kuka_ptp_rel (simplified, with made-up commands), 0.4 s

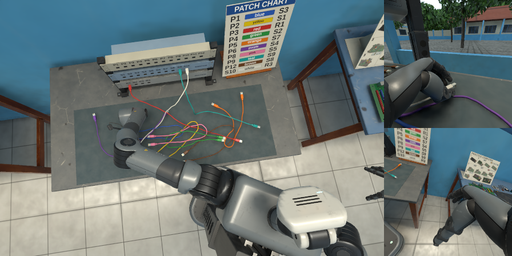R joints -52 50 53 138 97 -70 -3, 309 -420 224, -7 29 -95, 98 18 -2, 96, tips 17 -13 122, 29 106 123, 6 107 125, -18 107 121. L joints -14 85 -39 76 109 -103 -131, 38 603 20, -67 8 -74, 40 87 -27, 18, tips 17 -30 123, 25 -65 125, 6 -65 125, -13 -40 66. Torso joints 677. Base. Camera 62 264 1196, 20 8 -98, 37 -93 0

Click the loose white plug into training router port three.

R: PTP_REL {A1 -0.03, A2 -0.09, A3 0.06, A4 -0.04, A5 0.07, A6 -0.04, A7 -0.12}
L: PTP_REL {A1 0.53, A2 -0.49, A3 -0.05, A4 -0.57, A5 -0.36, A6 -0.35, A7 0.03}
L: GRIP(0.0)
L: SET_thumb({thumb_x 5.6, thumb_y -13.7, thumb_z -0.6})
L: SET_index({index_x -0.1, index_y 7.9, index_z 0.1})
L: SET_middle({middle_x 0.0, middle_y 8.5, middle_z 0.1})
